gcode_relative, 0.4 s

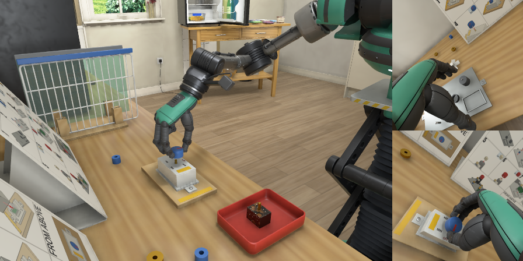R 548 -283 94, -1 1 -100, 100 -5 -1, 23, tips 15 24 124, 25 63 125, 6 62 126, -10 41 56, -22 41 51. L 456 246 210, 0 0 -100, -100 0 0, 96, tips 15 12 123, 21 -106 124, 4 -106 125, -13 -107 122, -28 -104 102. Base. Camera 849 259 420, -51 -76 -41, -83 56 -2

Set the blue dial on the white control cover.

T1 G91 G1 X-0.5 Y-5.2 Z-2.8 A0.0 B0.0 C0.0 S8.5
T1 M100 (ring) -0.3 1.3 -0.9
T1 M100 (little) -0.3 0.8 -1.1
